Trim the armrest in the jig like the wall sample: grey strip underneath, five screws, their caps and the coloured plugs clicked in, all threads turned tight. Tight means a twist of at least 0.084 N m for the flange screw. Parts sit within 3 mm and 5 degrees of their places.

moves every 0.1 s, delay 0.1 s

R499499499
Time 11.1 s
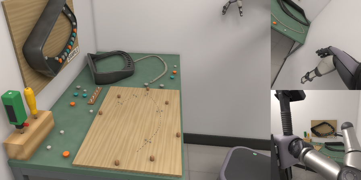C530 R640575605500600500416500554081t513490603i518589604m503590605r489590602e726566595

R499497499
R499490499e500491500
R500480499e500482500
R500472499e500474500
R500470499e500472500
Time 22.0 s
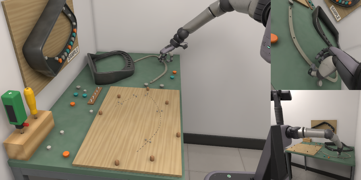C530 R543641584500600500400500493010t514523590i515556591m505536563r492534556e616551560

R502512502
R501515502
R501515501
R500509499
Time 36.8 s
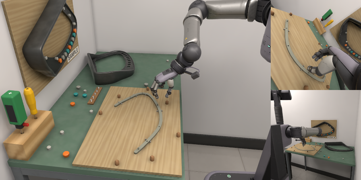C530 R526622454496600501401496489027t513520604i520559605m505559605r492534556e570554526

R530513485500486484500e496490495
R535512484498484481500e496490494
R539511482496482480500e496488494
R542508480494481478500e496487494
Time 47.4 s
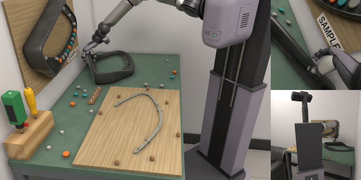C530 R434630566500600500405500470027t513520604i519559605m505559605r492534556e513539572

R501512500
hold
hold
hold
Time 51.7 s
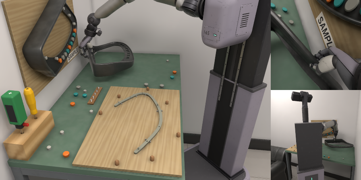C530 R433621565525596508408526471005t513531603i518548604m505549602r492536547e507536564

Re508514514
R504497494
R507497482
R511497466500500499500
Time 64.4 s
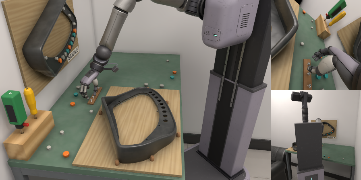C530 R448636481500600500425500433026t512521604i520559605m506559605r492534555e502530508

R501514500m500498500
R501509500t501508498i499495499m499496499r500500499
Rt500502500i500498500m500498500r500499500
Rt501507498i500496499m500496499r500500499
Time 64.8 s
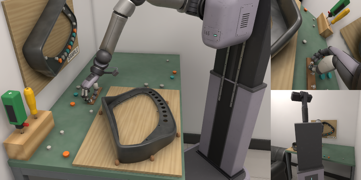C530 R448641481500600500425500433015t513526604i520553605m506554605r492534555e501534507

Rt501515495i499492498m500492497r500500498
Rt500498501i500501500m500501500r500500501
Rt499494502r500500501
Rt499492503m500504502
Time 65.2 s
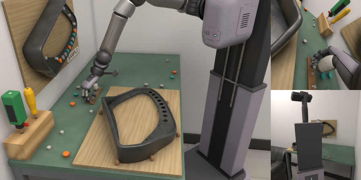C530 R448641481500600500425500433003t514533602i519548604m505549604r492534554e501534507

Rm500502501
Rt500498500
Rt500501500m500499500
Rt500505500i500496500m500495500
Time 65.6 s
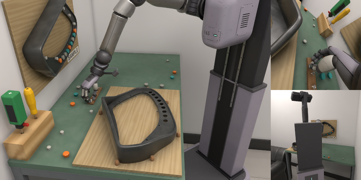C530 R448641481500600500425500433013t513527605i520552605m505553605r492534555e501534507

R501498500t500505500
Ri500496500m500495500
Rt500504499i500499500m500498499
Rt500504499i500499500m500498499r500500499
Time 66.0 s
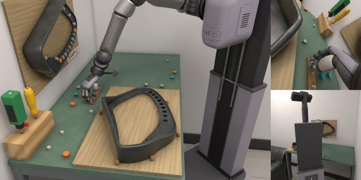C530 R448641481500600500425500433005t513531605i520549605m505548606r492534555e501534507

Rr500500498
hold
Rr500500498
R501498499
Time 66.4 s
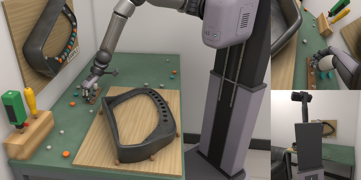C530 R448641481500600500425500433003t513532604i520549605m506547605r492534554e501534507

R501496499
R501495499
R501494499
R501491500
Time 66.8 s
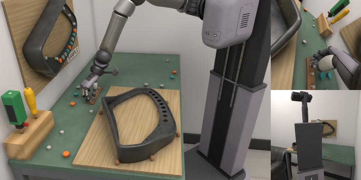C530 R448640481500600500425500433003t513532604i520549605m506547605r492534553e501533508

R502488500
R506484499500498500500
R514481497500496500500
R525479493500491500500
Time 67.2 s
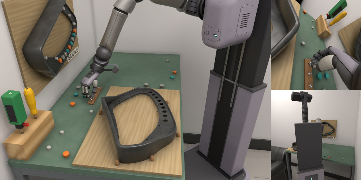C530 R448637481500600500426500433003t513532604i520549605m506547605r492534553e501530508

R536478490501485500500
R543478489501480500500
R548478488500477500500
R547482488500479500500
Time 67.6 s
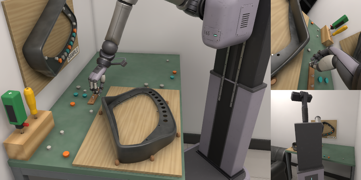C530 R460629478500600500439500421003t513532604i520549605m506547605r492534553e505521507

R544486488500482500500
R540497489500484500500
R536509490500485499500
R529519493500488499500
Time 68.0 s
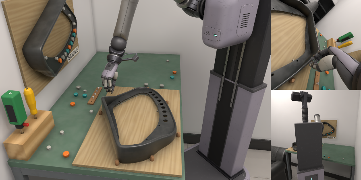C530 R474626474499600500457500410003t513532604i520549605m506547605r492534553e509514505

R519524495500492499500
R510519497500496500500
R504511499
R502504499
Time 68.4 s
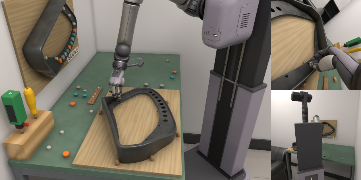C530 R481633473500600500466500406003t513532604i520549605m506547605r492534553e508518502

hold
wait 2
R500501500
R500503500
R500504500
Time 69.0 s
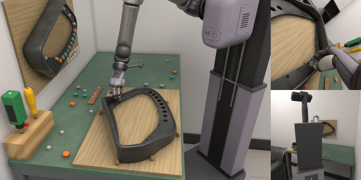C530 R481634472500600500466500406003t513532604i520549605m506547605r492534553e508519502

R501504500
hold
hold
hold
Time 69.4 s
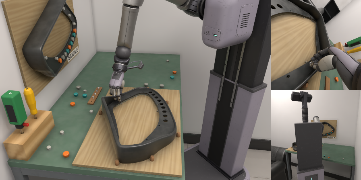C530 R480635473500600500466500406003t513532604i520549605m506547605r492534553e507521501

R501501500
R501502500
R501502500
hold
R501500499
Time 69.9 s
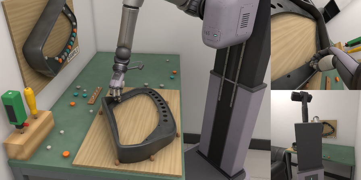C530 R480636473500600500466500406003t513532604i520549605m506547605r492534553e507521501

hold
hold
hold
Rt500502499
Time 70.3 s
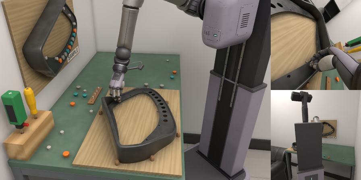C530 R480636473500600500466500406003t513532604i520549605m506547605r492534553e507522501

Rt500501500m500499500
Rt500499500i500501500m500501500
Rt500498500i500503500m500503500
R501499500t500496500i500504500m500504500
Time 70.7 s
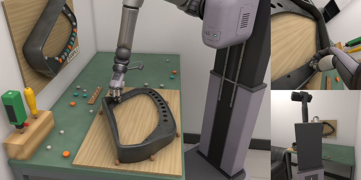C530 R480636473500600500466500406004t512531605i520549605m506548605r492534553e507522501

Rm500504500
Rt500496500i500501500r500500501
Rr500500502
R501498500
